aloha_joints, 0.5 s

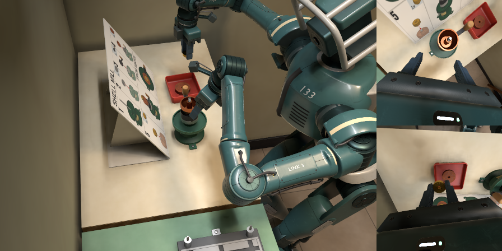R joints 75 74 -53 115 -84 112 -155, 376 -355 959, 1 0 -100, -28 96 0, 28. L joints 89 15 -66 113 -99 96 48, 382 -47 998, 27 -31 -91, -74 -68 1, 78. Torso joints 291. Base. Camera 581 836 1894, -12 -67 -73, -99 17 0
[1.561, 0.265, -1.148, 1.981, -1.734, 1.681, 0.837, 0.71, 1.317, 1.287, -0.930, 2.008, -1.474, 1.951, -2.705, 0.25, 0.291, 0.000, 0.000, 0.000]

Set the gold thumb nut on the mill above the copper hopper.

[1.521, 0.616, -0.980, 2.185, -1.559, 1.734, 0.709, 0.71, 1.725, 0.974, -1.259, 1.956, -1.314, 1.934, -2.682, 0.13, 0.292, 0.000, 0.000, 0.000]
